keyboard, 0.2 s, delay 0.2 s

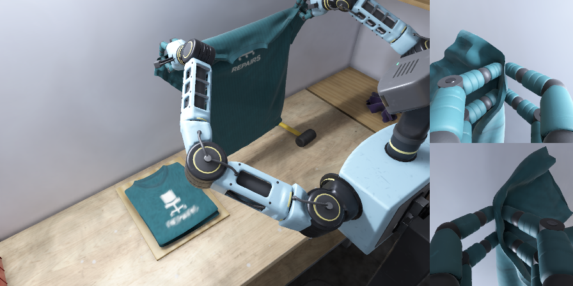R 304 530 1256, -50 43 75, 24 90 -36, 0, tips 18 -11 129, 19 5 128, -19 7 129, -19 -7 128. L -174 529 934, -51 42 75, -23 -91 35, 0, tips 18 10 129, 19 -6 128, -19 -7 128, -19 7 128. Base. Camera 2049, -3 71 71, 100 5 0

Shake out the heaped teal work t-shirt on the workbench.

R> a6 f22 w10 i1 L> a7 f22 w10
